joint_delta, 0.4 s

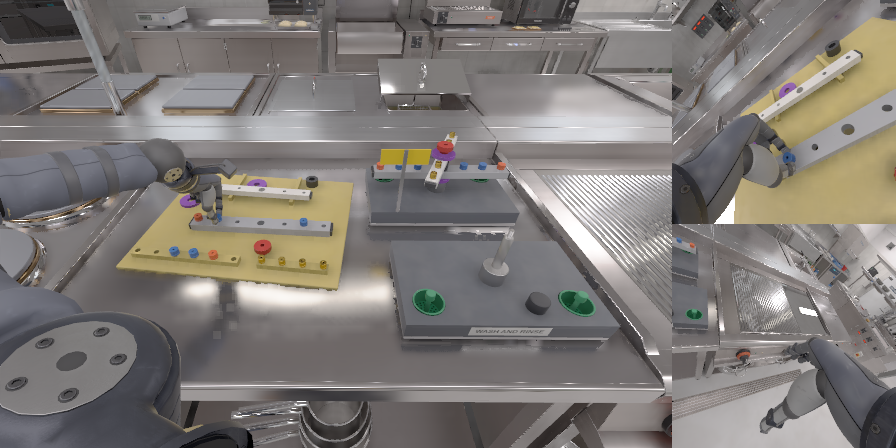R joints 126 69 -81 109 -88 98 -140, 457 -329 350, 0 0 -100, 100 0 0, 96, tips 15 -12 123, 21 106 124, 4 106 125, -13 107 122, -28 104 102. L joints 72 108 -85 102 66 -48 47, 378 653 42, 0 0 -100, -76 -65 0, 5, tips 15 -31 124, 16 -57 126, 6 -45 63, -10 -43 56, -22 -41 51. Torso joints 680. Base. Head 41 39. Camera 114 56 502, 58 51 -64, 66 -75 0

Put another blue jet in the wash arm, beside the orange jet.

L500502512502507484491506t500505500i500496500m500500500r500500500l501501500 B500500500
